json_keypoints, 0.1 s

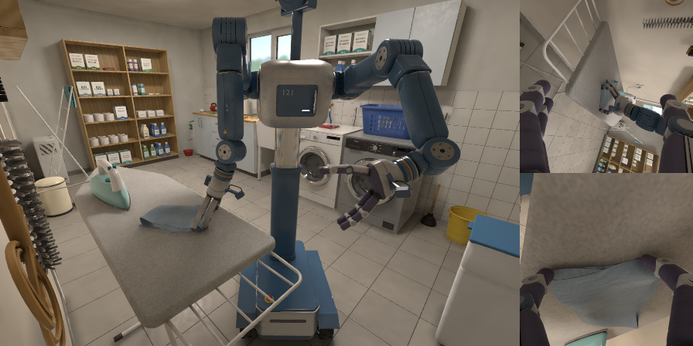R 473 -307 898, -1 -35 -94, 99 -16 5, 121, tips 0 -73 144, 12 47 146, -12 84 142. L 650 37 1053, 5 -91 -40, 1 -40 92, 126, tips 0 76 146, 12 -74 147, -12 -74 147. Camera 1152 -136 1296, -94 -1 -34, -1 100 0
{"right": {"points": [474.0, -264.3, 1009.8, 403.7, -295.7, 893.8, 542.9, -317.9, 901.3], "thumb": [0.0, -72.6, 143.6], "index": [11.5, 47.2, 146.3], "middle": [-11.5, 84.0, 141.7]}, "left": {"points": [644.3, 147.1, 1100.8, 651.2, 8.0, 1119.4, 649.5, 66.8, 985.7], "thumb": [0.0, 75.6, 145.6], "index": [11.5, -74.0, 146.6], "middle": [-11.5, -74.0, 146.6]}}

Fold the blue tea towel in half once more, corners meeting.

{"right": {"points": [474.6, -265.1, 1006.9, 412.9, -297.9, 891.4, 535.2, -317.2, 898.0], "thumb": [0.0, -64.4, 145.8], "index": [11.5, 40.7, 146.8], "middle": [-11.5, 84.2, 141.7]}, "left": {"points": [645.2, 146.3, 1100.3, 652.1, 7.2, 1118.8, 650.3, 66.1, 985.1], "thumb": [0.0, 75.2, 145.0], "index": [11.5, -73.5, 146.6], "middle": [-11.5, -73.5, 146.6]}}
